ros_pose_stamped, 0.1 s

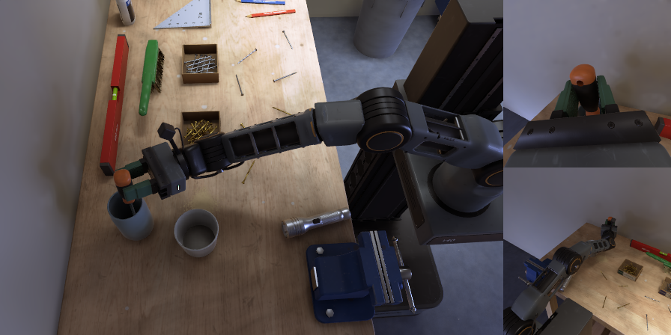R 101 -779 1075, 42 -90 12, -91 -42 0, 33. Camera 457 -586 1756, -49 7 -87, 7 100 4
pose: {position: {x: 0.1013, y: -0.7787, z: 1.0746}, orientation: {x: 0.560, y: -0.354, z: 0.631, w: 0.403}}
gripper: {position: 0.0330}

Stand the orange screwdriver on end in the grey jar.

pose: {position: {x: 0.1018, y: -0.7780, z: 1.0545}, orientation: {x: 0.561, y: -0.354, z: 0.631, w: 0.403}}
gripper: {position: 0.0002}
